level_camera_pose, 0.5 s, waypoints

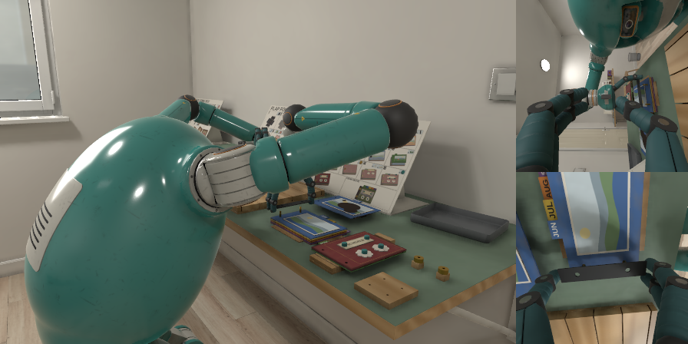R 96 328 988, -3 100 0, -87 -2 -50, 117, tips 0 -68 145, 12 67 146, -12 65 147. L 17 204 1164, 1 -3 -100, 9 100 -3, 39, tips 0 29 146, 12 -28 146, -12 -28 147. Base. Camera 378, 0 24 97, 100 0 0
R524582497497600500413498450117t500500500i500500500m500500500 L504551541501497400509600497039t500500500i500500500m500500500 B500500500

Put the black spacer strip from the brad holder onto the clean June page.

R523589497497600500413498450116t500501500i500499501
